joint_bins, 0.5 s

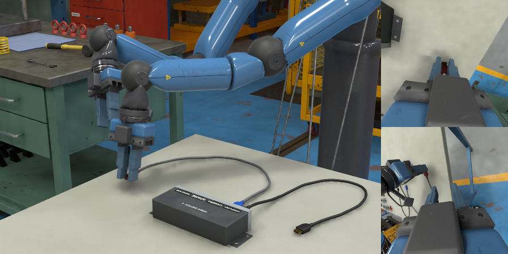R joints 9 30 90 35 -100 1, 656 -175 111, 33 52 -79, 15 -85 -50, 36. L joints -22 54 40 -9 -82 44, 718 -9 36, 23 8 -97, 35 -94 1, 19. Torso joints 643. Camera 1425 1035 594, -61 -71 -33, -75 66 -1

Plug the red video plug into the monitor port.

129 128 126 134 130 130 98 151 81 229 187 110 111 0 128
